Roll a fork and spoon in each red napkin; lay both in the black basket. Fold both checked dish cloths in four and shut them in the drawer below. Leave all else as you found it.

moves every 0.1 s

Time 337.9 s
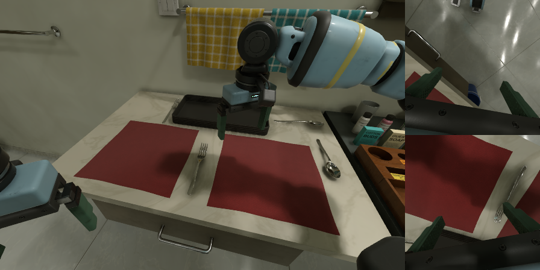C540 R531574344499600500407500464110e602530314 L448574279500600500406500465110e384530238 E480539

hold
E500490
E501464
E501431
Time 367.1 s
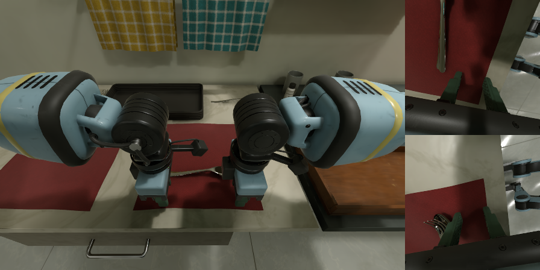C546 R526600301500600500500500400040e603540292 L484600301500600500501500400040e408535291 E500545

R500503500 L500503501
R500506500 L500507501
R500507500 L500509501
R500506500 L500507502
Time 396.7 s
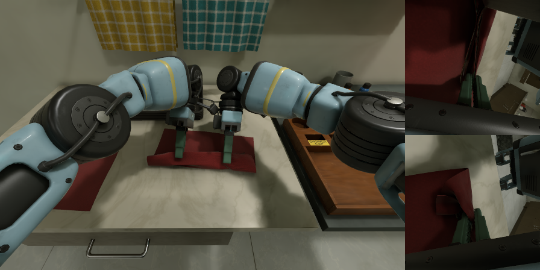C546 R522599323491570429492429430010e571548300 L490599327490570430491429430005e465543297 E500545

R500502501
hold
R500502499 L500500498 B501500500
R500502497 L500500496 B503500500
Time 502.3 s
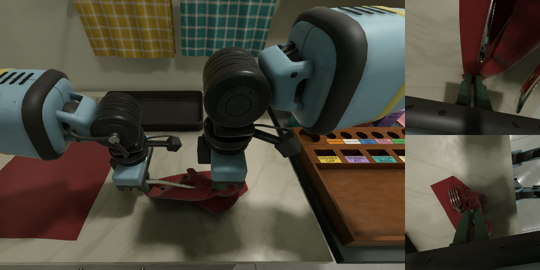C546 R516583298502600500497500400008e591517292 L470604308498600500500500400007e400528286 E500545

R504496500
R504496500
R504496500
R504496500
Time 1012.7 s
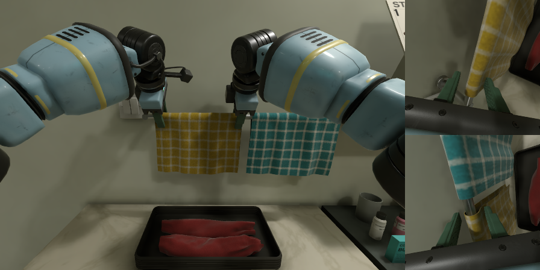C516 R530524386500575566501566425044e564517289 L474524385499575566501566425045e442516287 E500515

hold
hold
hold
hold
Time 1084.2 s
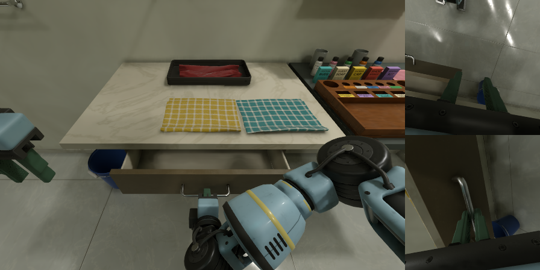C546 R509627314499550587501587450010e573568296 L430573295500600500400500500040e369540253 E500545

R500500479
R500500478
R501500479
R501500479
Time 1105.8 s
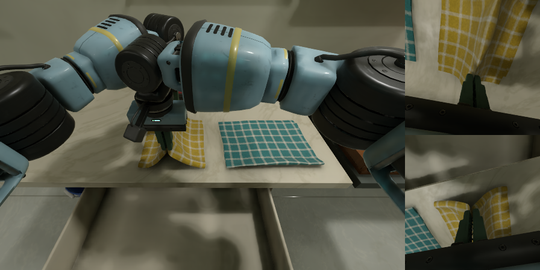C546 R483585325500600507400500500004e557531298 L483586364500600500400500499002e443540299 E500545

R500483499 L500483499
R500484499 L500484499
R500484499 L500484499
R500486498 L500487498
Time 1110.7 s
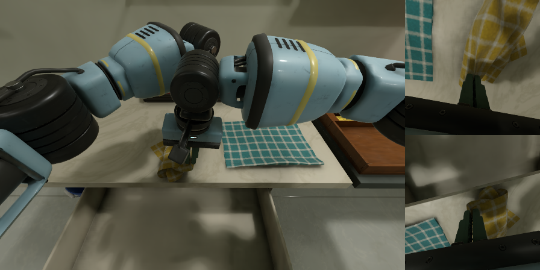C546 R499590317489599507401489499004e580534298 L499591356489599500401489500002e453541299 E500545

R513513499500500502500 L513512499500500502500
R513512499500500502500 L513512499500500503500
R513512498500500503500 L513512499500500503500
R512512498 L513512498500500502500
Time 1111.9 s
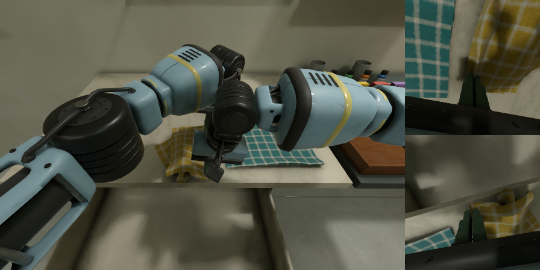C546 R509600316483598507401483499004e595542296 L509600355483599499401483500002e471545295 E500545

hold
R497496500500500499500 L497496500500500499500
R494491499500500498500 L494491500500500498500
R492489499500500497500e488489503 L492488499500500497500
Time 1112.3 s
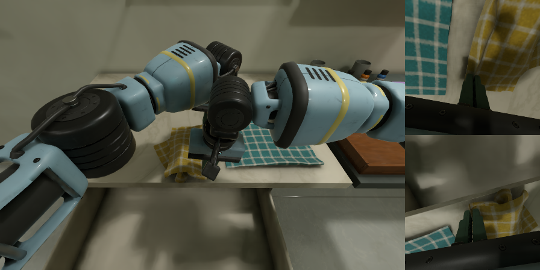C546 R508597315485599507401485499004e593541296 L508598355485599499401485500002e468544296 E500545

R493489500500500497500e486488503 L493488499500500496500
R493488500500500497500 L493489500500500496500
R493488500500500497500 L493489500500500497500
R495487500500501497500 L494487499500500498500
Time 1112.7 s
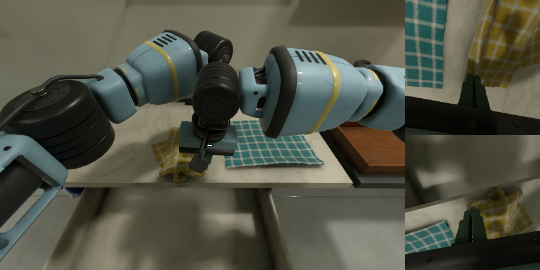C546 R505592315490599507401490499004e587536297 L505593354490599500401490500002e459542298 E500545

R496486499500500498500 L496485499500500498500
R497484500500500498500 L497484499499500498500
R497484500500500498500 L496484500499500498500
R496484499500500497500 L496485500500500497500
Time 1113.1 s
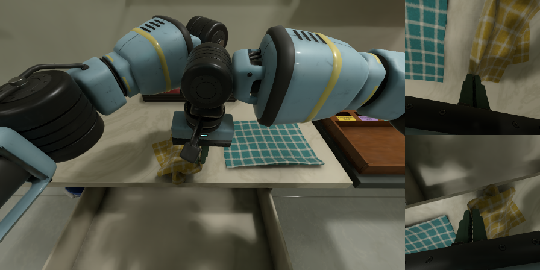C546 R503585315493600507400493499004e584532297 L503586354493600499400493500002e456539298 E500545

R496485499 L496485499
R496485500500500498500 L496484499500500498500
R497485500500500498500 L497484499500500498500
R498484500500500498500 L498485500500500498500
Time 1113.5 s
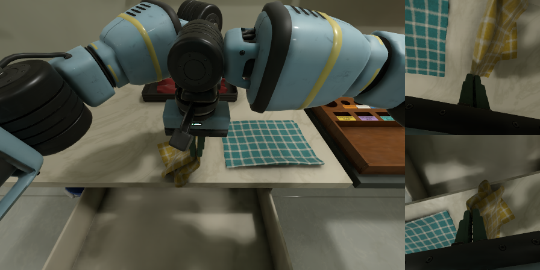C546 R502578315496600507400496500004e580528297 L502579354496600500400496500002e452536298 E500545

R499485499500500498500 L499485500
R500485500e496489498 L500485500500500499500
R500485500500500499500e498487497 L501485500500500499500
R500486500e496490498 L500486500500500499500
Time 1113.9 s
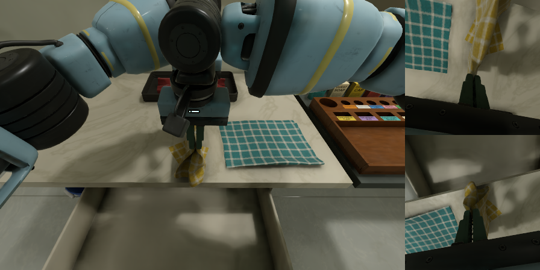C546 R502572315498600507400498499004e579523296 L502572354498600500400498500002e452533298 E500545

R500486500500500499500 L500485500500500499500
R500485500500501499500 L500485500500500498500
R500485500 L500486500
R500491500500500499500 L500492500
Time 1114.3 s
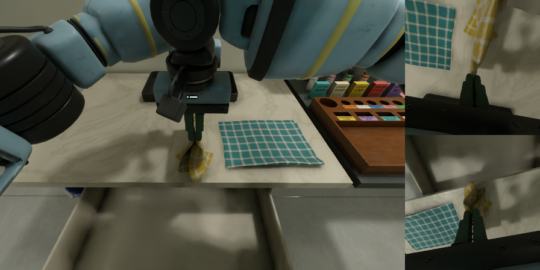C546 R502566315499600507400499500004e578520296 L502566354500600500400500500002e453530297 E500545

hold
hold
hold
hold
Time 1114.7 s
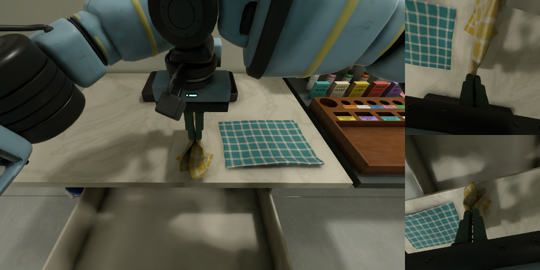C546 R502565315500600507400500500004e577520295 L502566354500600500400500500002e453529297 E500545

hold
hold
hold
hold
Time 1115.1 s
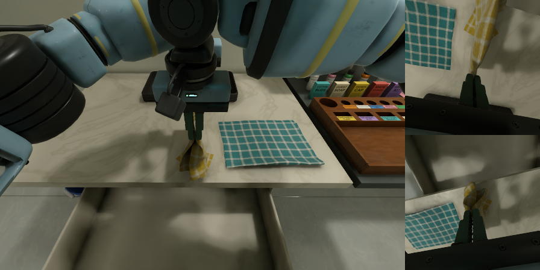C546 R502566315500600507400500500004e577520295 L502566354500600500400500500002e453529297 E500545

hold
R501501500
R503504502 L503504502
R506508504 L506508505
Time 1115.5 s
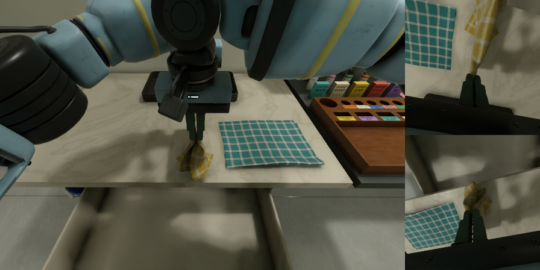C546 R502567315500600507400500500004e578520296 L503567355500600499400500500002e454529297 E500545

R508510506 L508510506
R507510506 L507510506
R502510504 L503511504
R498512502 L499511503
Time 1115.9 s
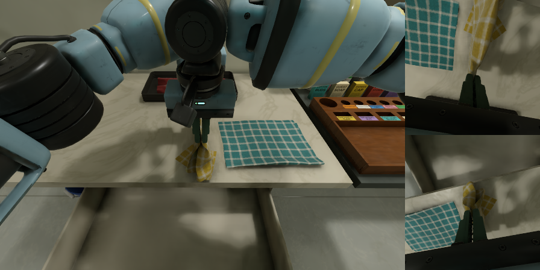C546 R504571318500600507400500500004e580523296 L505572357500600500400500500002e459531297 E500545

R496513502 L496512503
R497512502 L496512502
R498507502 L498507501
hold
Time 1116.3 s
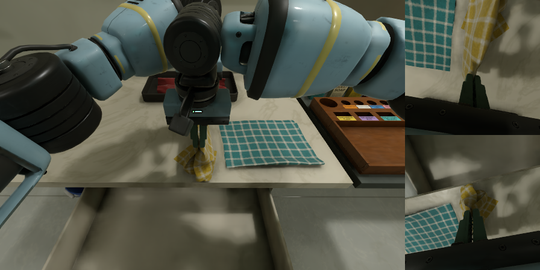C546 R503575318500600507400500500004e579525297 L503576357500600500400500500002e457534297 E500545

L500500500
hold
hold
hold
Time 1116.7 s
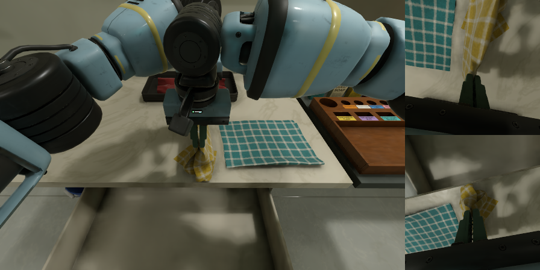C546 R503575318500600507400500500004e579525297 L503576357500600500400500500002e457534297 E500545

B500504500
B501511500
B502518500
B503525500
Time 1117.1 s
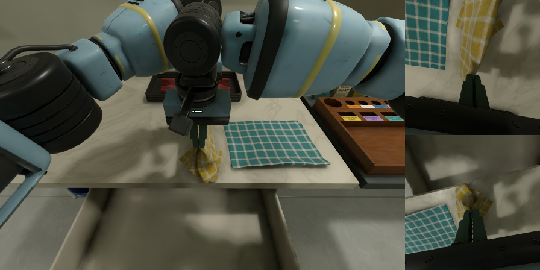C546 R503575318500600507400500500004e580525297 L503576357500600500400500500002e458534297 E500545

B503530500
B504531500
B504531500
B503528500
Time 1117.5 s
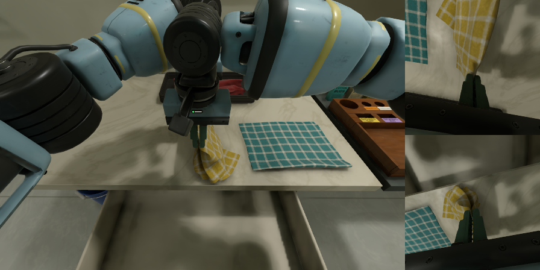C546 R503575318500600507400500500004e580525297 L503576357500600500400500500002e459534297 E500545

B503523500
B502516500
B501509500
hold
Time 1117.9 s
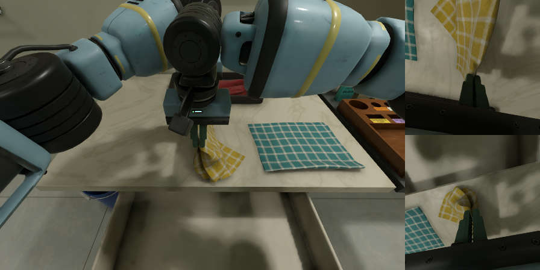C546 R503575318500600507400500500004e579525297 L504576357500600500400500500002e458534297 E500545

hold
hold
hold
hold
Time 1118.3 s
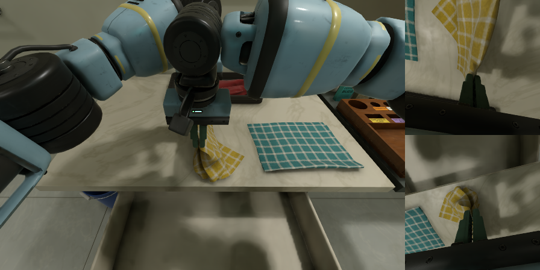C546 R503575318500600507400500500004e579525297 L503576357500600500400500500002e457534297 E500545

R494502500 L495502499
R489505499 L490505499
R486506499 L486506499
R486505499 L487506498
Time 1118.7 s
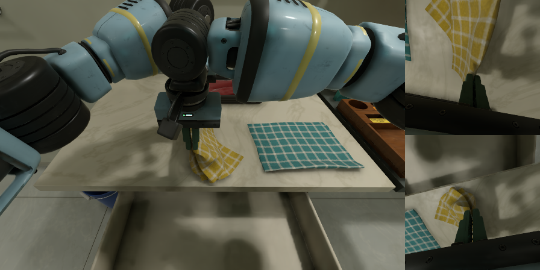C546 R499577318500600507400500500004e575526297 L499578357500600500400500500002e452535298 E500545

R487505499 L488505498
R487506499 L488506498
R486509499500500499500 L486509499500500498500
R485513499500500497500 L485513499500500497500
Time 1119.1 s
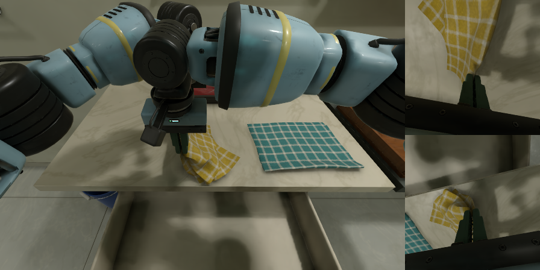C546 R493581317501600507400501500004e569528298 L493581356501600500400501500002e444538299 E500545

R484515499500500497500 L484514499500500497500
R485514500501500497500 L485514499500500497500
R486513500501500497500 L486514499500500497500
R485514499500500497500 L486514500500500497500
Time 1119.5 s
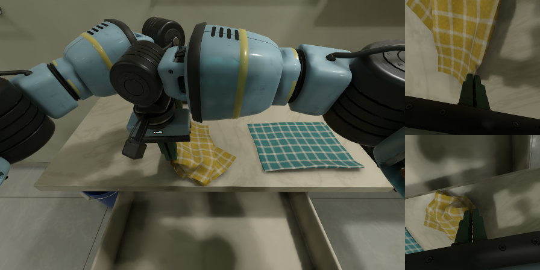C546 R486587317506600507400506500004e560531298 L487588356506600500400506500002e434542299 E500545

R486514499500500498500 L487513500500500497500
R489513499500500498500e483502498 L488512500500500497500
R490511500500500498500e485501497 L489512499500500497500
R490511500500500498500e484506498 L490512499
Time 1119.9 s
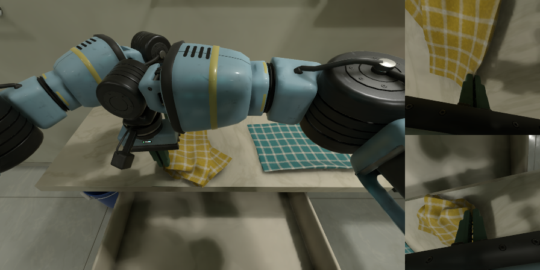C546 R481593317509599507400509500004e552534297 L482594356510600500400510500002e427547298 E500545

R490512499500500498500e483507498 L490512500500500498500
R490513499500500497500 L490513499499500497500
R490510500 L490509500500500497500
R490511499500500498500e486512497 L490512499500500498500
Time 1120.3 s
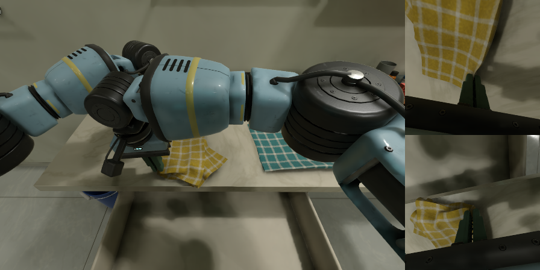C546 R477598317513599507401513501004e546536296 L477598355513599500401513500002e422550296 E500545

R494506500 L494507500
hold
hold
hold
